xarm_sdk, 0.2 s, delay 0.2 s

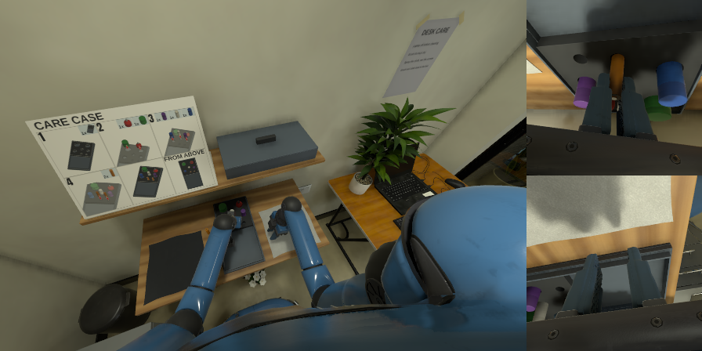R 414 -171 83, 1 31 -95, -100 3 0, 30. L 544 -22 63, 46 -19 -87, 37 93 0, 13. Base. Camera 103 -24 905, 61 -20 -77, -32 -95 0
right.set_servo_cartesian([413.9, -171.2, 83.3, 179.9, 18.0, -92.0])
right.set_gripper_position(269)
left.set_servo_cartesian([543.9, -22.0, 62.8, -179.8, 29.8, 158.4])
left.set_gripper_position(113)
base.move(0.0, 0.0, 0.0)

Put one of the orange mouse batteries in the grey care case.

right.set_servo_cartesian([413.6, -172.1, 83.1, 179.9, 18.0, -92.0])
left.set_servo_cartesian([544.0, -21.9, 52.2, -179.9, 29.7, 158.4])
left.set_gripper_position(0)
base.move(-0.1, 0.0, 0.0)
